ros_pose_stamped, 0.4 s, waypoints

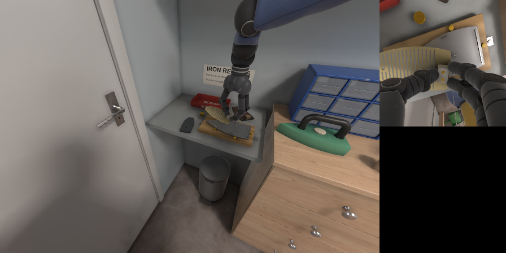R 685 -6 966, 1 -1 -100, -52 -86 0, 13, tips 0 -18 176, 15 17 178, -15 17 177. Base. Camera 138 22 1301, 75 23 -62, 28 -96 0
pose: {position: {x: 0.6850, y: -0.0064, z: 0.9662}, orientation: {x: 0.963, y: -0.269, z: 0.005, w: 0.002}}
gripper: {position: 0.0126}
thumb: {thumb_x: 0.0000, thumb_y: -0.0177, thumb_z: 0.1757}
index: {index_x: 0.0152, index_y: 0.0172, index_z: 0.1776}
middle: {middle_x: -0.0152, middle_y: 0.0174, middle_z: 0.1774}
base: {forward: 0.0000, left: 0.0000, turn_left: 0.000}

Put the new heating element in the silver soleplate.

pose: {position: {x: 0.6833, y: -0.0802, z: 0.9476}, orientation: {x: 0.996, y: -0.090, z: 0.005, w: 0.007}}
gripper: {position: 0.0001}
thumb: {thumb_x: 0.0000, thumb_y: 0.0065, thumb_z: 0.1635}
index: {index_x: 0.0152, index_y: -0.0036, index_z: 0.1687}
middle: {middle_x: -0.0152, middle_y: -0.0016, middle_z: 0.1690}
